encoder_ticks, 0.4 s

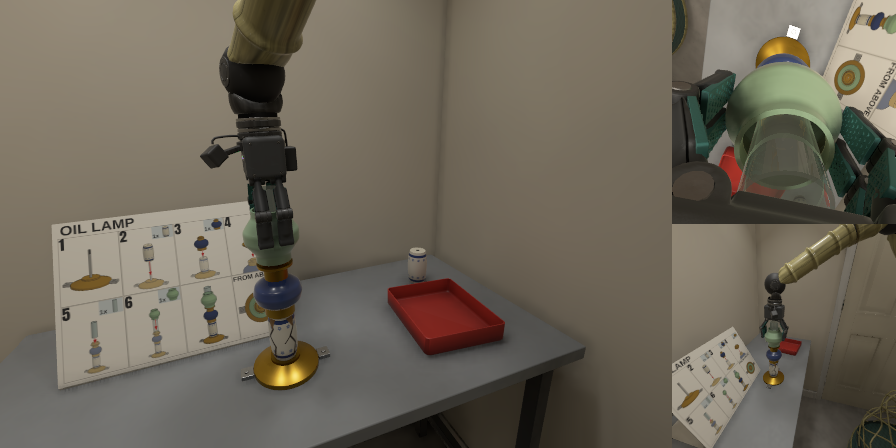R joints 138 -12 10 82 3 -55 107, 839 -3 265, 1 0 -100, 100 -6 1, 88. Torso joints 560. Base. Camera 352 82 422, 88 -36 -30, -39 -92 -5
3620,1911,2164,2978,2077,1427,3270,88,560,0,0,2048

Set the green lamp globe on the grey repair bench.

3660,1903,2150,2956,2104,1367,3320,82,560,0,0,2048
